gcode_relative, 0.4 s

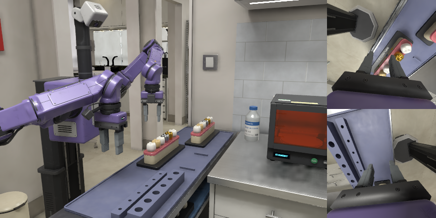R 320 -301 137, 0 0 -100, -98 18 0, 45. L 340 54 154, -1 0 -100, 98 20 -1, 46. Base. Camera 716 -1052 445, -28 94 -21, 96 28 -1

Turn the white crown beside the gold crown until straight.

T2 G91 G1 X52.4 Y33.5 Z-15.9 A-0.2 B0.2 C13.5 S45.9
